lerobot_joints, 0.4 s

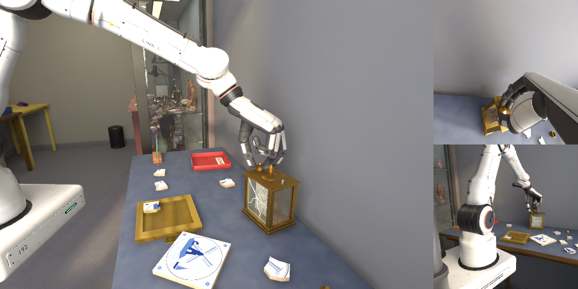R joints -18 23 94 -41 39 40, 726 165 157, 0 0 -100, 98 -19 0, 18, tips 22 46 176, 33 85 178, 9 86 177, -14 57 94, -30 55 84. Torso joints 508. Base. Camera 627 -439 398, -4 95 -30, 100 4 -1
{"j1.pos": -17.6, "j2.pos": 22.7, "j3.pos": 94.1, "j4.pos": -41.2, "j5.pos": 39.2, "j6.pos": 40.1, "grip.pos": 13, "thumb_x.pos": 21.6, "thumb_y.pos": 46.5, "thumb_z.pos": 176.2, "index_x.pos": 33.5, "index_y.pos": 85.4, "index_z.pos": 178.0, "middle_x.pos": 9.2, "middle_y.pos": 85.8, "middle_z.pos": 177.5, "ring_x.pos": -14.2, "ring_y.pos": 56.8, "ring_z.pos": 93.6, "little_x.pos": -30.3, "little_y.pos": 55.2, "little_z.pos": 84.2, "t1.pos": 507.6, "forward.pos": 0.0, "left.pos": 0.0, "turn_left.pos": 0.0}

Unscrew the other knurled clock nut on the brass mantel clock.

{"j1.pos": -15.8, "j2.pos": 22.2, "j3.pos": 94.6, "j4.pos": -32.1, "j5.pos": 35.2, "j6.pos": 27.2, "grip.pos": 10, "thumb_x.pos": 21.6, "thumb_y.pos": 51.0, "thumb_z.pos": 175.5, "index_x.pos": 33.6, "index_y.pos": 83.3, "index_z.pos": 178.2, "middle_x.pos": 9.3, "middle_y.pos": 83.1, "middle_z.pos": 176.9, "ring_x.pos": -14.3, "ring_y.pos": 57.8, "ring_z.pos": 91.6, "little_x.pos": -30.3, "little_y.pos": 55.2, "little_z.pos": 83.2, "t1.pos": 507.6, "forward.pos": 0.0, "left.pos": 0.0, "turn_left.pos": 0.0}
